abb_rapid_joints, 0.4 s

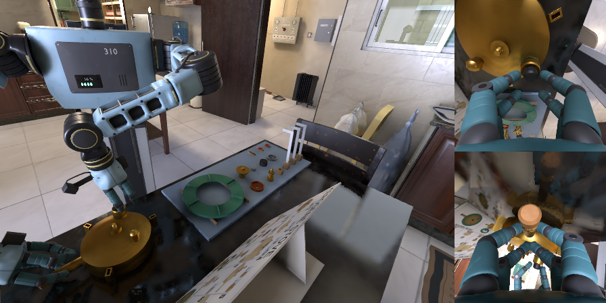R joints 45 42 -65 71 -63 62 -27, 495 -131 818, -5 78 -63, -88 -33 -34, 15, tips 18 -16 130, 19 14 130, -19 5 131, -19 -5 131. L joints 90 9 -109 91 -87 81 -76, 400 4 885, -7 16 -98, -92 -39 1, 27, tips 19 22 131, 19 -22 131, -19 -22 131, -19 22 131. Torso joints 720. Base. Camera 892 77 1302, -78 37 -51, 40 92 5
T_ROB_R: MoveAbsJ [45.3,42.3,-65.4,70.5,-63.2,62.4,-26.8], vmax, fine, tool0;
T_ROB_R: g_MoveTo 14.5;
T_ROB_R: Set_thumb [18.0,-16.4,130.1];
T_ROB_R: Set_index [18.6,14.4,130.0];
T_ROB_R: Set_middle [-18.6,5.1,130.7];
T_ROB_R: Set_ring [-18.6,-5.2,130.8];
T_ROB_L: MoveAbsJ [90.4,8.6,-108.8,90.7,-87.0,80.9,-75.9], vmax, fine, tool0;
T_ROB_L: g_MoveTo 27.2;
T_ROB_L: Set_thumb [18.6,21.7,131.0];
T_ROB_L: Set_index [18.6,-21.7,130.6];
T_ROB_L: Set_middle [-18.6,-21.9,131.4];
T_ROB_L: Set_ring [-18.6,22.0,131.3];
Set_torso [720.2];
Set_base [0.0,0.0,0.0];

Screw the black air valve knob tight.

T_ROB_R: MoveAbsJ [45.3,42.3,-65.4,70.5,-63.2,62.5,-26.9], vmax, fine, tool0;
T_ROB_R: g_MoveTo 0.0;
T_ROB_R: Set_thumb [17.6,-3.4,125.1];
T_ROB_R: Set_index [19.6,-6.7,120.0];
T_ROB_R: Set_middle [-18.6,-16.6,118.5];
T_ROB_R: Set_ring [-18.6,16.6,118.6];
T_ROB_L: MoveAbsJ [88.0,12.4,-106.4,91.0,-82.3,76.0,-19.2], vmax, fine, tool0;
T_ROB_L: g_MoveTo 27.4;
T_ROB_L: Set_thumb [18.6,21.6,131.0];
T_ROB_L: Set_index [18.6,-21.5,130.6];
T_ROB_L: Set_middle [-18.6,-21.8,131.0];
Set_base [-0.1,-0.1,0.0];
